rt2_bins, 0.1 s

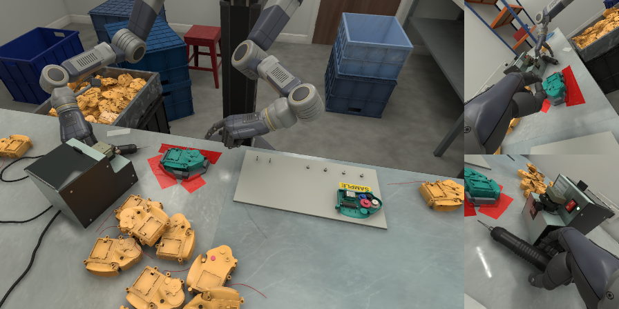R 578 -312 23, 4 23 -97, 81 56 16, 55, tips 16 12 124, 21 82 125, 4 82 125, -13 82 122, -27 84 110. L 538 93 97, 6 -34 -94, -17 92 -34, 0, tips 32 -78 95, 29 -109 121, 5 -40 64, -10 -37 59, -22 -37 54. Base. Camera 1067 217 611, -69 -15 -71, -22 98 0

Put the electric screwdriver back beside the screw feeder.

0 128 128 131 128 128 128 108 128 128 128 128 128 128 128 128 128 128 128 128 128 128 128 128 128 128 128 128 128 255 128 128 128 128 128 128 128 128 128 128 128 128 128 128 128 128 128 128
